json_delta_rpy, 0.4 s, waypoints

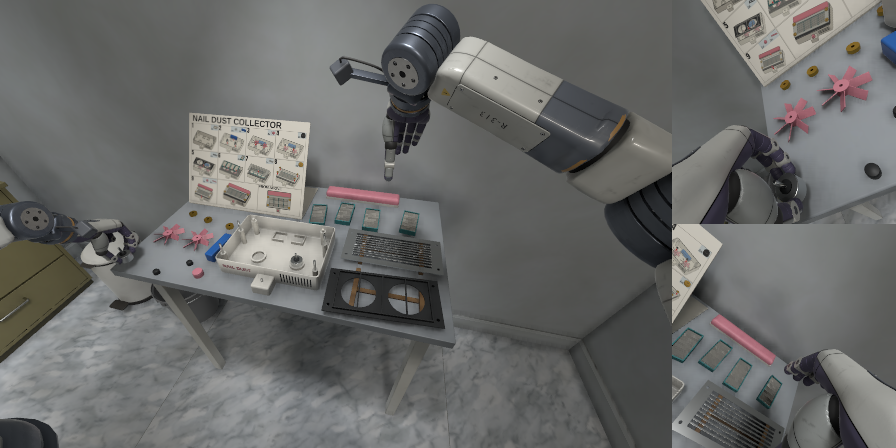R 625 21 301, 0 0 -100, 100 0 0, 96, tips 15 -12 123, 21 106 124, 4 106 125, -13 107 122, -28 104 102. L 459 666 44, 1 0 -100, -99 -13 -1, 24, tips 15 -27 124, 24 -65 125, 6 -66 125, -10 -41 57, -21 -41 52. Base. Head 13 40. Camera 133 20 541, 74 17 -65, 23 -97 0

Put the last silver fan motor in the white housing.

{"right": {"position": {"x": -0.3, "y": -0.4, "z": 0.2}}, "left": {"position": {"x": 25.5, "y": -47.1, "z": 56.7}, "rotation": {"roll": 0.0, "pitch": 0.1, "yaw": 0.4}, "grip": 0.10, "thumb": {"thumb_x": 1.9, "thumb_y": -21.2, "thumb_z": -6.2}, "index": {"index_x": -1.4, "index_y": 10.6, "index_z": -3.0}, "middle": {"middle_x": -0.4, "middle_y": 11.3, "middle_z": -4.2}, "ring": {"ring_x": -0.1, "ring_y": -0.3, "ring_z": -0.5}, "little": {"little_x": 0.3, "little_y": -0.2, "little_z": -0.4}}, "base": {"forward": -0.9, "left": 0.0, "turn_left": 0.0}}
